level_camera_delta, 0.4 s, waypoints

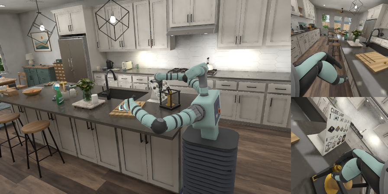R 128 585 1985, -1 100 0, 36 0 93, 23, tips 12 21 104, 20 57 105, 6 57 105. L -186 536 1348, 21 64 74, 96 0 -27, 13, tips 13 -21 104, 13 -58 106, 6 -37 62. Base. Camera 786, -2 31 95, 100 6 0

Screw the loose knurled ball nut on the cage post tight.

R501499500500433501478t500506501i500494500m500493501 L501500501500501500499t500501500i500501500m500500500 B500499500
